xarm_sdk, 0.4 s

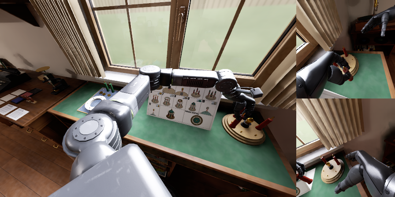R 628 -198 198, 1 80 -60, 100 -4 -4, 96, tips 15 -12 123, 21 106 124, 4 106 125, -13 107 122, -28 104 102. L 578 45 179, -11 -35 -93, -92 39 -4, 10, tips 14 -33 124, 23 -56 125, 6 -60 125, -10 -43 56, -22 -42 51. Base. Head 54 41. Camera 74 67 583, 41 61 -68, 80 -59 -5
right.set_servo_cartesian([628.5, -197.6, 197.8, -175.9, -53.2, 84.4])
right.set_gripper_position(850)
right.move_thumb(15.0, -12.0, 123.1)
right.move_index(21.1, 105.7, 124.2)
right.move_middle(4.0, 106.2, 125.3)
right.move_ring(-12.5, 106.7, 121.6)
right.move_little(-28.1, 104.4, 102.2)
left.set_servo_cartesian([578.3, 45.0, 178.9, -177.7, -21.4, -113.6])
left.set_gripper_position(89)
left.move_thumb(14.4, -32.9, 124.0)
left.move_index(23.4, -55.8, 125.1)
left.move_middle(5.9, -60.0, 125.2)
left.move_ring(-10.0, -43.4, 55.6)
left.move_little(-21.9, -41.8, 50.9)
base.move(0.0, 0.0, 0.0)
head.move(53.7, 40.9)

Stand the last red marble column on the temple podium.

right.set_servo_cartesian([628.4, -198.1, 197.9, -175.9, -53.2, 84.5])
left.set_servo_cartesian([628.9, -6.8, 148.4, -177.5, -20.9, -117.4])
left.set_gripper_position(0)
left.move_thumb(14.2, -48.0, 119.0)
left.move_index(22.4, -50.8, 123.1)
left.move_middle(5.8, -48.0, 119.2)
left.move_ring(-10.1, -42.8, 55.7)
left.move_little(-21.5, -41.7, 50.9)
base.move(0.1, -0.1, 0.0)
